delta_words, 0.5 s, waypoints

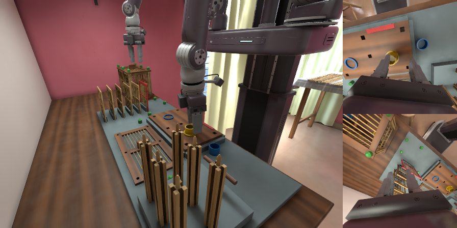R -186 90 870, 0 100 0, 97 0 -25, 34. L 71 260 462, 8 99 10, 17 9 -98, 52. Base. Camera 1137, -1 43 90, 100 3 0

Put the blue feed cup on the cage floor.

R right 0 L right 25 down 10 near 33 tipaway 2 cw 31 tipleft 8 B500500500
